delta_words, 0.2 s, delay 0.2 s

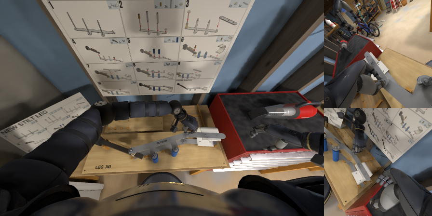R 442 485 169, -9 100 -1, -46 -3 89, 48, tips 15 15 124, 21 78 125, 3 78 125, -13 79 122, -28 81 109. L 159 615 273, 1 100 1, -97 1 25, 0, tips 26 -41 122, 16 -61 124, 7 -44 67, -10 -42 59, -22 -41 54. Base. Camera 776, 0 80 59, 100 0 0

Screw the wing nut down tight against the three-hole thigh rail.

R right 1 close 1t500500500i500500500l500499501 L right 1 down 1 near 4 cw 8 tipleft 1 open 1t489506501i500499500m500501503r500501502l501501501 B500500500
